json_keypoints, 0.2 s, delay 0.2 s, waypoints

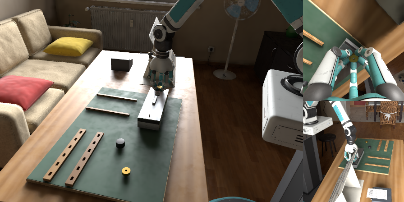R 577 -156 77, 0 0 -100, -100 5 0, 21, tips 0 -19 146, 18 -6 147, 11 15 146, -11 15 146, -17 -6 147. Base. Camera 272 752 591, 30 -80 -53, -92 -38 5
{"arm": {"points": [576.6, -155.4, 197.1, 597.2, -156.8, 77.1, 555.9, -154.5, 77.1], "thumb": [0.0, -19.0, 146.3], "index": [18.3, -6.4, 146.6], "middle": [10.7, 14.8, 146.2], "ring": [-11.0, 15.2, 146.1], "little": [-16.9, -6.0, 146.7]}, "base": [0.0, 0.0, 0.000]}

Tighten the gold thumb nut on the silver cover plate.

{"arm": {"points": [577.2, -155.6, 197.8, 601.9, -157.6, 77.8, 552.2, -154.3, 77.8], "thumb": [0.0, -24.4, 146.6], "index": [23.7, -7.1, 147.0], "middle": [13.5, 19.1, 146.5], "ring": [-14.0, 19.6, 146.5], "little": [-21.7, -8.0, 147.1]}, "base": [0.0, -0.2, 0.000]}
